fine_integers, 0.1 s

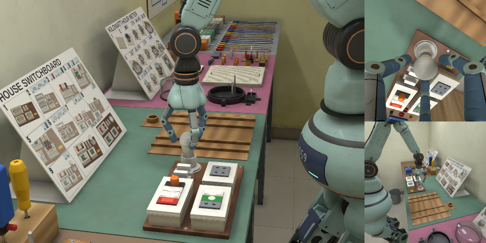R 373 -61 95, 0 1 -100, -90 44 0, 55, tips 0 -36 146, 31 18 147, -31 18 146. Base. Camera 613 1020 611, -19 -90 -39, -98 22 -3
37283,-6098,9493,-16534,26644,52,5542,0,-3553,14638,3075,1802,14651,-3125,1777,14615,0,0,0

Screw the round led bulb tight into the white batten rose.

37280,-6100,9493,-16525,26649,53,4596,0,-3053,14637,2675,1502,14651,-2725,1577,14615,-2,11,0
